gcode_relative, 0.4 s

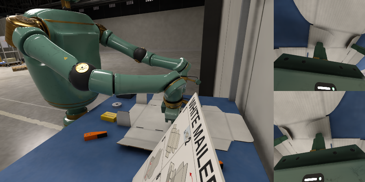R 605 -94 24, 0 34 -94, -1 -94 -34, 0. L 605 88 24, -1 -34 -94, 0 -94 34, 0. Base. Camera 677 -672 377, -35 88 -33, 93 35 -6

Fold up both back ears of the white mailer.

T1 G91 G1 X-0.5 Y-3.1 Z9.7
T2 G91 G1 X-0.1 Y2.7 Z8.8
